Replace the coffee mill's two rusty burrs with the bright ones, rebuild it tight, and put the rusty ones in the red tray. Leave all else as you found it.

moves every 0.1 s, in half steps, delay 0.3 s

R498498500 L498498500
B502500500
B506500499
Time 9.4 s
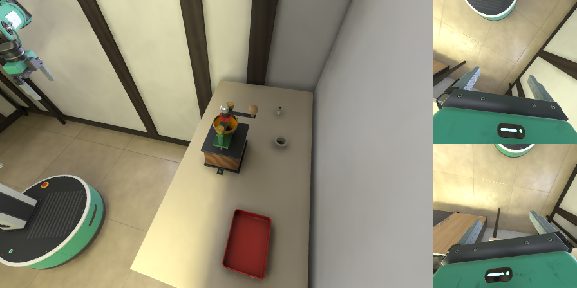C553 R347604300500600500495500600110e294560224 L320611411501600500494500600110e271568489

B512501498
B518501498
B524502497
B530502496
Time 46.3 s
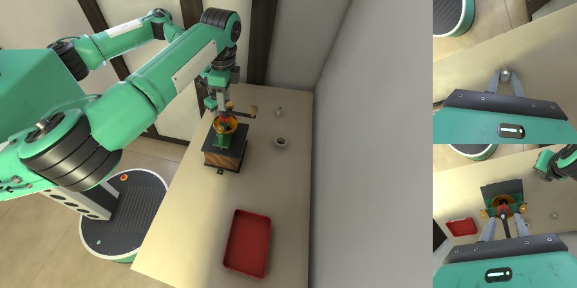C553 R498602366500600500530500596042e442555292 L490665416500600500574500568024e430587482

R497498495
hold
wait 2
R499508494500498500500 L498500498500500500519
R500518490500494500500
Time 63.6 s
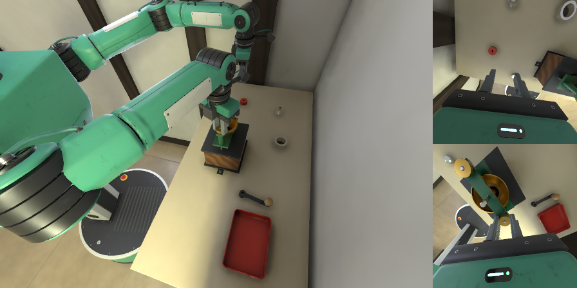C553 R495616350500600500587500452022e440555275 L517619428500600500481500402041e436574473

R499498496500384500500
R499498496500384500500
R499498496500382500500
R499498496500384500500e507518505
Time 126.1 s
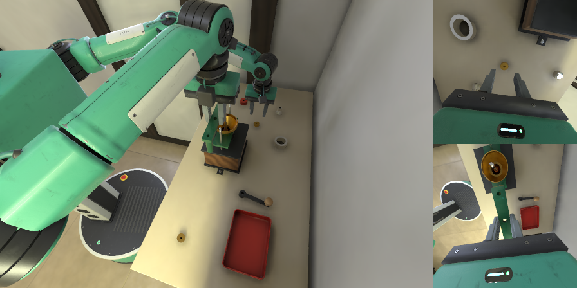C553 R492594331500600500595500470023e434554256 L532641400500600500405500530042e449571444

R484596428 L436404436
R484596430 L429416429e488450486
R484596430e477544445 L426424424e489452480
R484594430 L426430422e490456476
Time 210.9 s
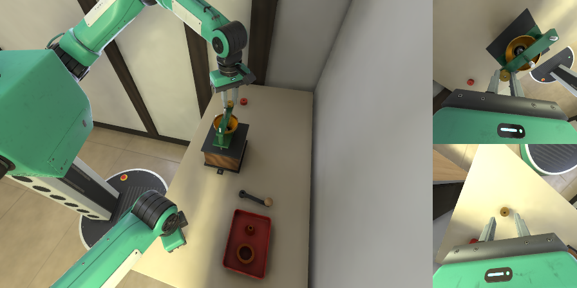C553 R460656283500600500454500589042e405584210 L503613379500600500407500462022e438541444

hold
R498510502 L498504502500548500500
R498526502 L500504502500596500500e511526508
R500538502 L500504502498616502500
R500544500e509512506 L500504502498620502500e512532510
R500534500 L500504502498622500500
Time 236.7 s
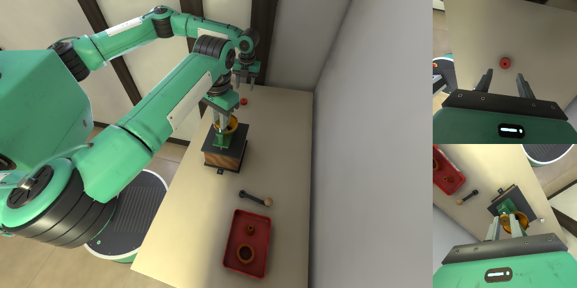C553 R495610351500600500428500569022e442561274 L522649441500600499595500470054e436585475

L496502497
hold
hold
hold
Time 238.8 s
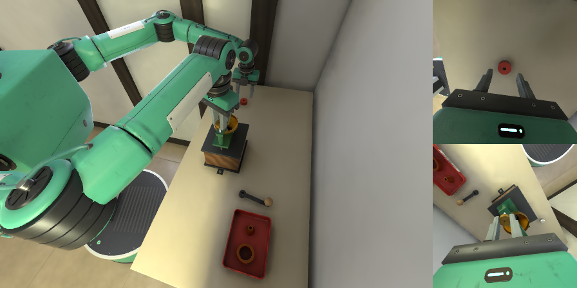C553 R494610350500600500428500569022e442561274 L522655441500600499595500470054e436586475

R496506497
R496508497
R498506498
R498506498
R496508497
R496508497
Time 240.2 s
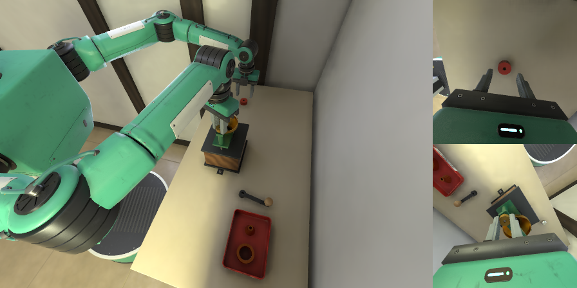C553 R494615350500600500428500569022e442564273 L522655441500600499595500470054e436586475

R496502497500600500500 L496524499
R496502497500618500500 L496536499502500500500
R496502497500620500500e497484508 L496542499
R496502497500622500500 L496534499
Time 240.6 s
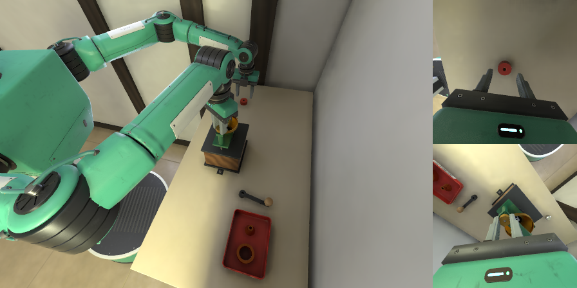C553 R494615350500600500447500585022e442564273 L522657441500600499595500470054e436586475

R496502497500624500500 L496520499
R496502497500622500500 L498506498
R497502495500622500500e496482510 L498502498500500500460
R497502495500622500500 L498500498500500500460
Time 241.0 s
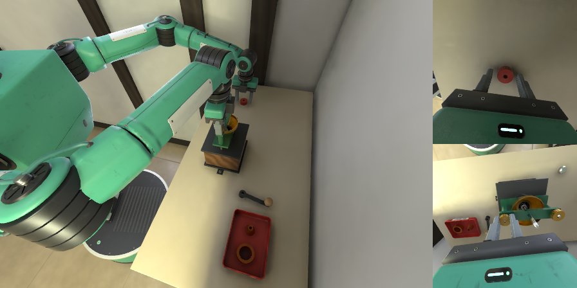C553 R494615350500600500532500595022e441560273 L522665441500600500595500470054e436590474

R497502495500622500500 L496498497500500500460
R497502495500624500500 L496498497500500498490
R497502495500622500500 L498498498500500498490
R497502495500622500500e494478513 L498498500500500500490
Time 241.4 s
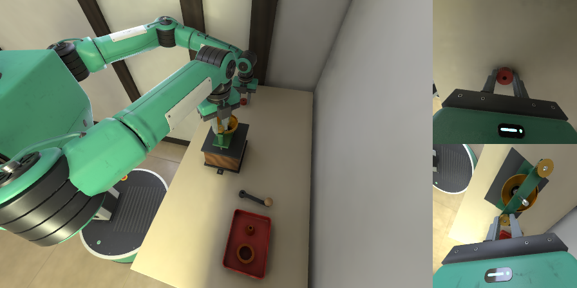C553 R494615350500600500594500535022e440556274 L522666441500600500595500470035e437591474

R497502495498624500500
R495502495498622500500
R495502495500624500500
R495502495498622500500
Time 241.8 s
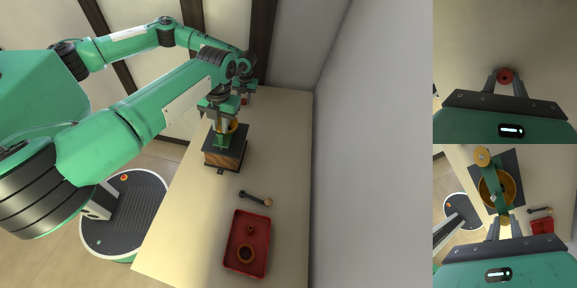C553 R495615351500600500586500449022e438551276 L522666441500600500595500470034e436591474

R495502495498622500500e490474521
R495502495500622500500
R495502495500624500500
R495502495500624500500
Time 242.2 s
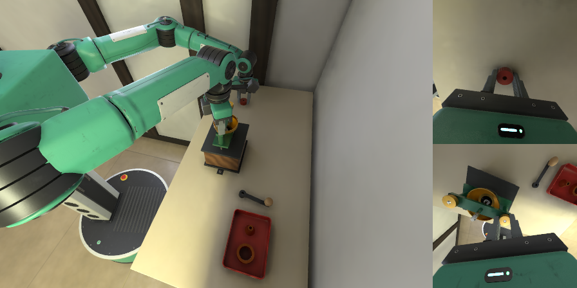C553 R495615350500600500503500400022e436544279 L522666441500600500595500470034e436591474

R495504495500622500500e489472529
R495504495500622500500
R495504495500622500500
R495504495500622500500
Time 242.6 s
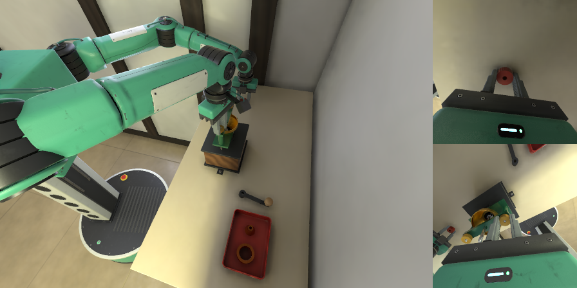C553 R495615350500600500423501436022e433538283 L522666441500600500595500470034e436591474

R495504495500606502512
R495504495498524502500
R496502497500434500500
R498498500500388500500
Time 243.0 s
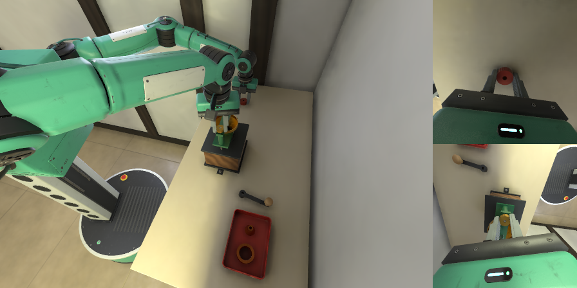C553 R495615350500600500400500507022e430533287 L522666441500600500595500470034e436591474

R498496498500380500500e518532481
R498496500500378500500
R496498499500380500500
R498500498500380500500
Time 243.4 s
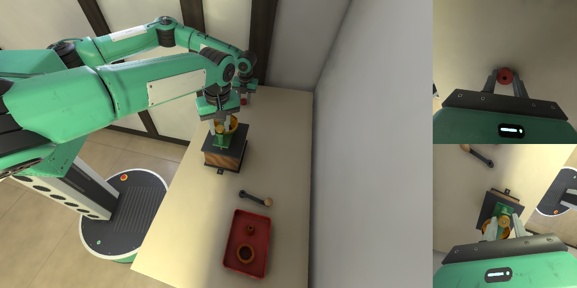C553 R494616350500600500408500462034e432535285 L522666441500600500595500470034e437591474

R498498498500378500500 L498498498
R498498498500378500500e514530488
R496498497502378500500
R496498499500378500500
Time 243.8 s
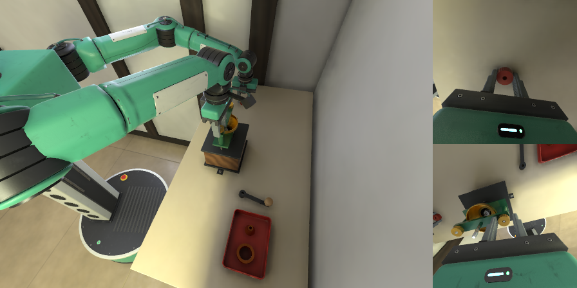C553 R494616350500600499483499401034e435543279 L522666441500600500595500470034e436591474

R498500498500380500500
R498500498500380502500e511530496
R498498498500380502500
R498498500500378500500
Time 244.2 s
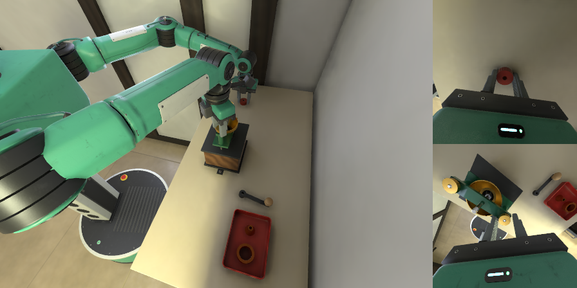C553 R494616350500600500567500426034e438549276 L522666441500600500595500470034e436591474

R496498499500380500500
R496498497500380500500e509524497
R498498498500378500500
R498498498500380500500
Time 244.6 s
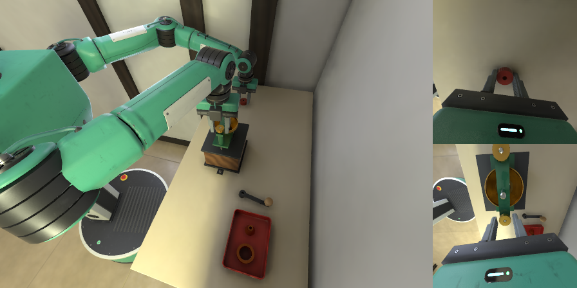C553 R494616350500600500600500494034e439553275 L522666441500600500595500470034e436591474

R498500498500380500500e508522501
R498498498500378502500
R496498499500378502500
R496498499500380500500
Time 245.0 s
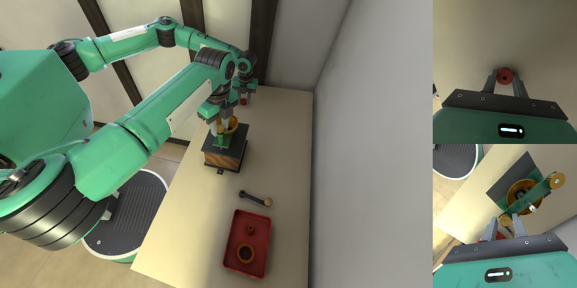C553 R494616350500600500567500574034e441558273 L522666441500600500595500470034e436591474

R498498498500380500500e504516501
R498500498500378500500
R498498498500396500466
R496498497500478500500
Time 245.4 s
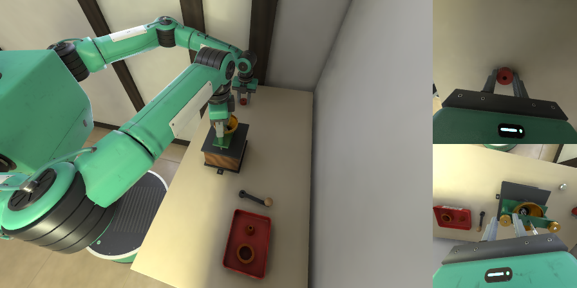C553 R494616350500600500484500599034e442562273 L522666441500600500595500470034e436591474

R498498500500568500500
R498500498500612500500e499486508
R498500498500622500500
R498500498500624500500
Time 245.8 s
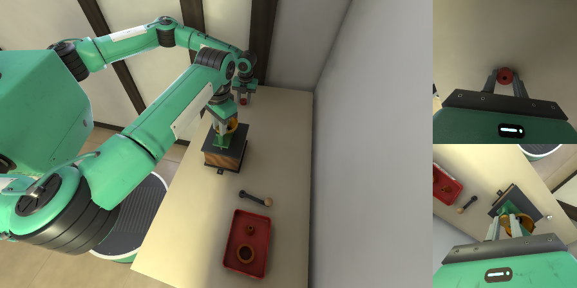C553 R494616350500600500455500589022e442564273 L522666441500600500595500470034e436591474

R499500496500624498500
R499500496500622500500e495482507
R499500494500622500500
R499500494498622500500
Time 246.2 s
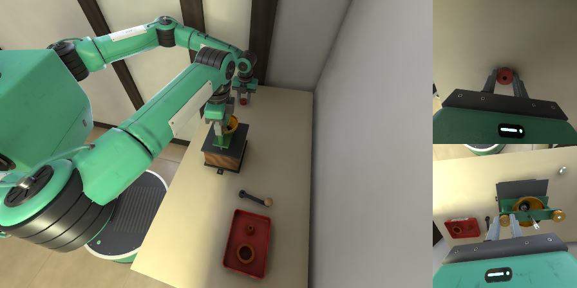C553 R494616350500600500531500595022e441561273 L522666441500600500595500470034e436591474

R497500493498624500500
R497500493500622500500
R495500493500622500500e494476511
R495500493498622500500
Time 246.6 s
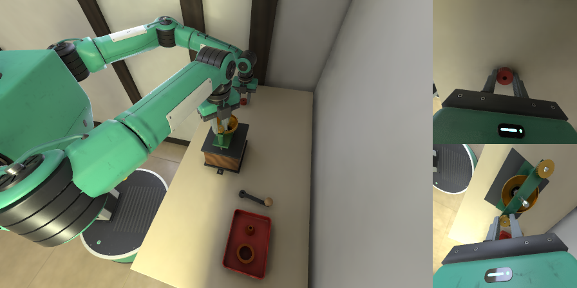C553 R494616351500600500594500535022e440557274 L522666441500600500595500470034e436591474

R495500493498622500500
R493500493498622500500
R493500493498622500500
R493500493498622500500e491474519
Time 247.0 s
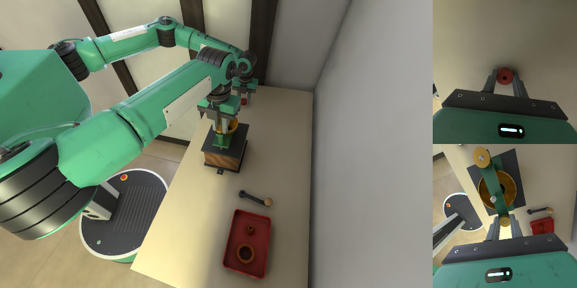C553 R495616351500600501586500449022e439552275 L522666441500600500595500470034e436591474

R493500495500624502500e490472521
R491500494500622502500e490474521
R491502494498622502500
R490502496500622502500
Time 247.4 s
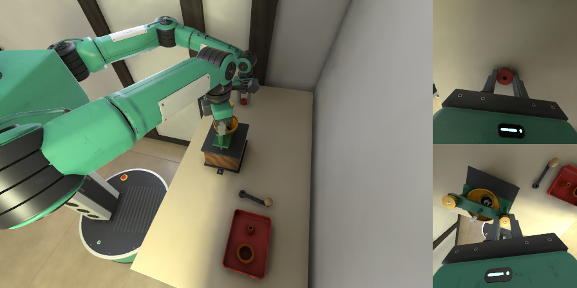C553 R495616350501600501514500401022e437547277 L522666441500600500595500470034e436591474

R492502497500622502500
R492502497500620502500
R492502497500620500500e486472532
R492502497500622500500
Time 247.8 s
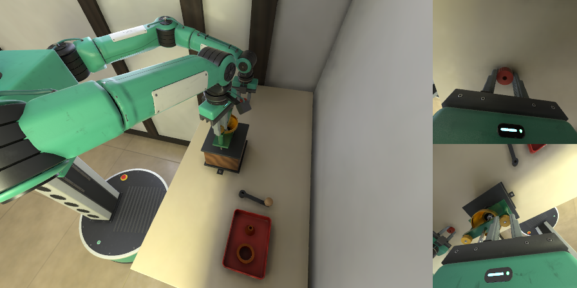C553 R495616350500600500423501436022e433539282 L522666441500600500595500470034e436591474

R494502497500614500500
R494502497500574500500
R496502497500528500500
hold
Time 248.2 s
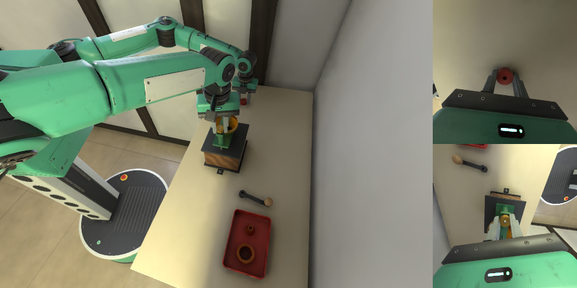C553 R495616350501600500400501508022e430533286 L522666441500600500595500470034e436591474

hold
R498498498
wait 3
R496500497500452500512 L498482498
R496500497500404502500 L498462498500496500500
R496500497500386502500 L495428491500484500500
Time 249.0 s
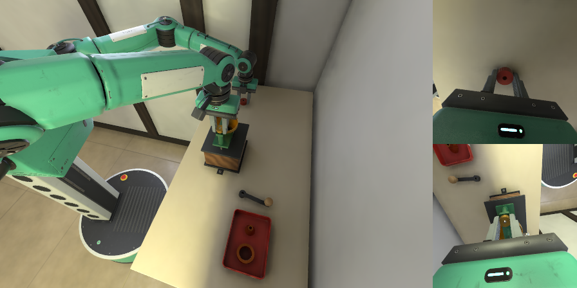C553 R494616350500600500404500529022e429531289 L522666441500600500595500470034e436591474

R496500497500386500500 L493402483500466500500
R496498499500384500500 L489386470502438500500e503450492
R496498499500384500500 L486384461502414500500e504442487
R498498498500384500500 L487390457500408500500e505448485
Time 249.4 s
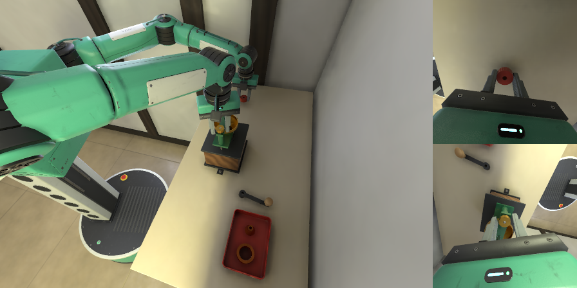C553 R495616350500600500406500465034e433537283 L522655440500600500598500478034e436586475

R498500498500382500500 L486400461500412500500e509458481
R498498500502384500500 L489416468500426502500e507464481
R496500499502384500500 L490436474500442502500e507470481
R496500497500384500500 L493456483500460500500
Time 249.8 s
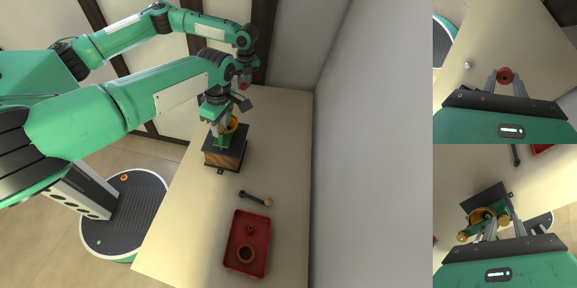C553 R494616350500600499456499410034e435542280 L519635433501600500595499530034e435577474

R498498498500384500500e511526496 L494472487500478500500
R498498500500384500500 L497486493500490500500
R498496500500384500500 L498494498
R496498497500384500500
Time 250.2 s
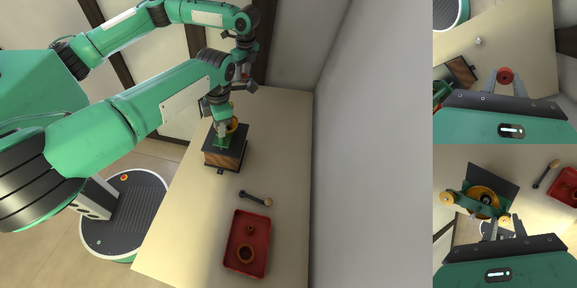C553 R494616350500600500549500413034e438549276 L518620428500600500572500569034e436569472

R498498498500384500500
R496500497500384500500e508524499 L496498497
R498498498500384500500
R496498497500384502500
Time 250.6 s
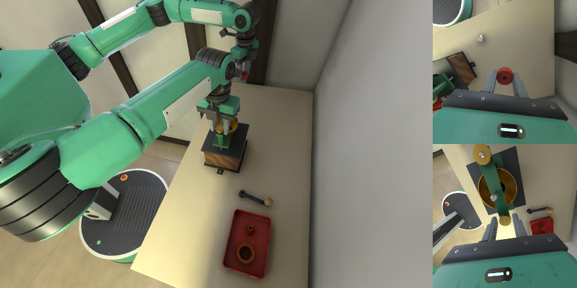C553 R494616350500600500595500470034e439553275 L518619427500600500570500571034e436569472

R498498498500384502500
R498498498500384500500e506518501
R498498500500384500500
R496498499500384500500
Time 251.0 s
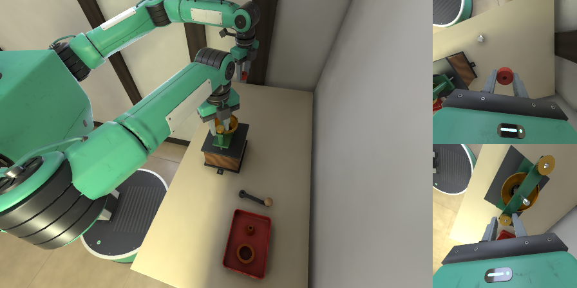C553 R494616350500600500585500553034e440558274 L518619427500600500570500571034e436569472

R496498497500384500500
R498500498500384500500
R498498498500400500466e505512505
R496498499500480500500
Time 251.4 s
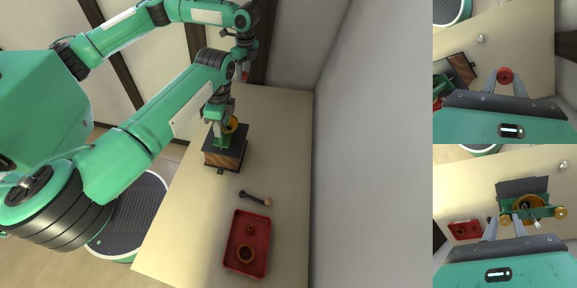C553 R494616350500600500516500599034e441561273 L518619427500600500570500571034e436569472

R496498499500570500500
R496498497500614500500
R499500496500622500500
R499500496500622500500e497484508
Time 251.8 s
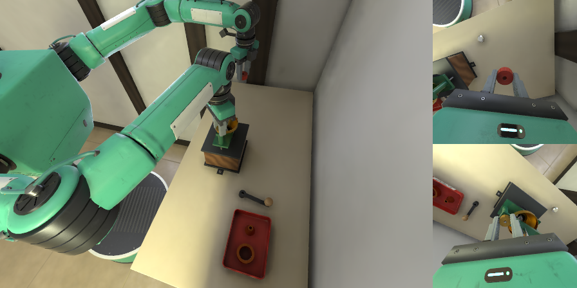C553 R494616350500600500460500592023e442563273 L518619427500600500570500571034e436569472

R497500495500622500500
R497500495500622500500
R497500495500622500500
R497500493500622500500e494480509
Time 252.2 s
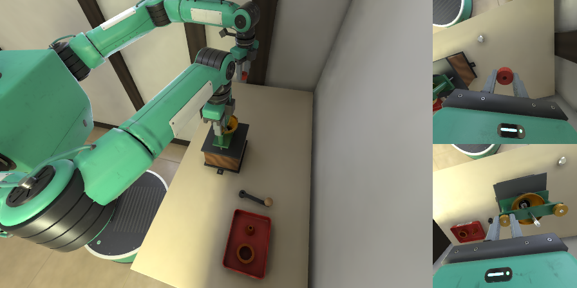C553 R494616350500600500543500590022e441560273 L518619427500600500570500571034e436569472

R497500493500622500500
R495500493498622500500
R495500493498620500500
R495500493498622500500
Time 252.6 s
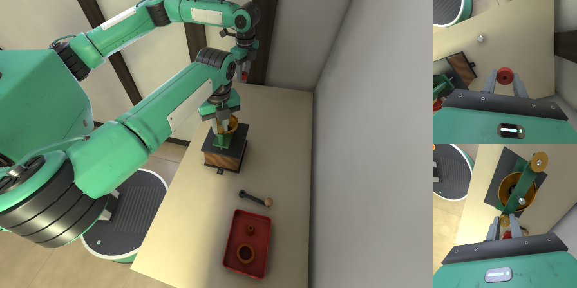C553 R494616351500600500597500523022e440556274 L518619427500600500570500571034e436569472

R495500493498622500500e493476515
R495500493498622500500
R493500495498622500500
R493500495500622500500
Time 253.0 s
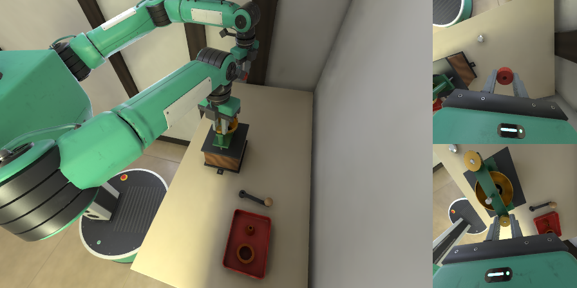C553 R495616351500600500579500438022e439552275 L518619427500600500570500571034e436569472

R493500495500622500500e490474521
R493500495500622500500e490472525
R493500495500620502500e490474525
R493500495500622502500
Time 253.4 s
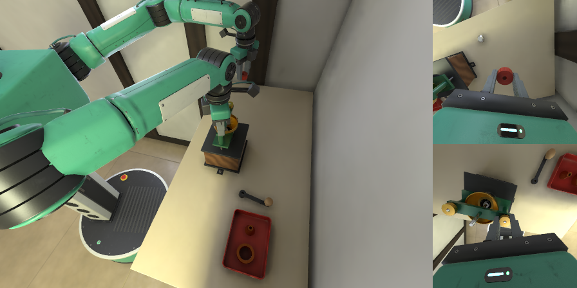C553 R495616350500600500489501401022e436544279 L518619427500600500570500571034e436569472

R492500497500622500500
R494500497498620500500
R494502497500622500500
R494502497500622500500
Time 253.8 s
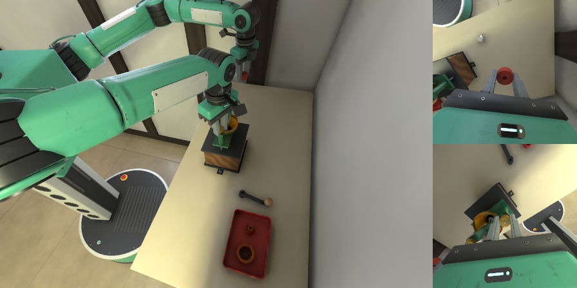C553 R495616350500600501422501438022e433539282 L518619427500600500570500571034e436569472

R494502497500604502511
R494502497500522502500
R496500497500432500500
R499498496500388500500
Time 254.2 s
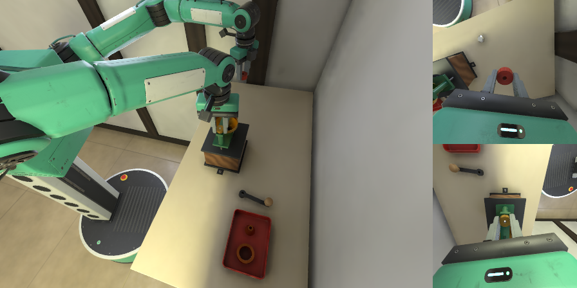C553 R494616350501600500402500522022e430533287 L518619427500600500570500571034e436569472

R498498498500380500500e519532481
R498498498500378500500
R498498500500378500500
R498498498500378500500
